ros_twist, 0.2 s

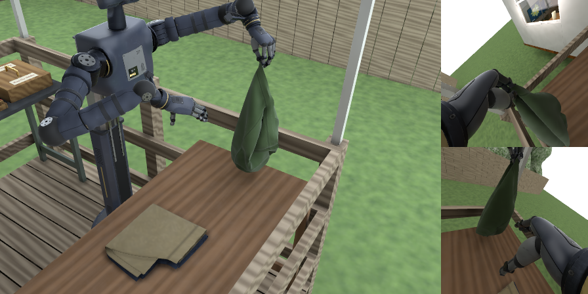R 485 -163 443, -1 34 -94, 76 61 22, 96, tips 15 -12 123, 21 105 124, 3 106 126, -12 107 122, -28 103 103. L 627 123 577, 11 -13 -99, -93 33 -14, 0, tips 15 -56 118, 22 -61 127, 2 -58 126, -13 -51 121, -28 -53 110. Base. Camera 1187 -1194 1224, -39 71 -59, 87 49 2

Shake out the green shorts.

right_twist: {linear: {x: -0.002, y: 0.000, z: -0.005}, angular: {x: 0.16, y: 0.03, z: -0.14}}
right_gripper: {position: 0.096}
right_thumb: {thumb_x: 0.000, thumb_y: 0.000, thumb_z: 0.000}
right_index: {index_x: 0.000, index_y: 0.000, index_z: 0.000}
right_middle: {middle_x: 0.000, middle_y: 0.000, middle_z: 0.000}
right_ring: {ring_x: 0.000, ring_y: 0.000, ring_z: 0.000}
right_little: {little_x: 0.000, little_y: 0.000, little_z: 0.000}
left_twist: {linear: {x: -0.006, y: -0.003, z: 0.004}, angular: {x: 0.02, y: -0.01, z: -0.15}}
left_gripper: {position: 0.000}
left_thumb: {thumb_x: 0.000, thumb_y: 0.000, thumb_z: 0.000}
left_index: {index_x: 0.000, index_y: 0.000, index_z: 0.000}
left_middle: {middle_x: 0.000, middle_y: 0.000, middle_z: 0.000}
left_ring: {ring_x: 0.000, ring_y: 0.000, ring_z: 0.000}
left_little: {little_x: 0.000, little_y: 0.000, little_z: 0.000}
cmd_vel: {linear: {x: 0.000, y: 0.000}, angular: {z: 0.00}}
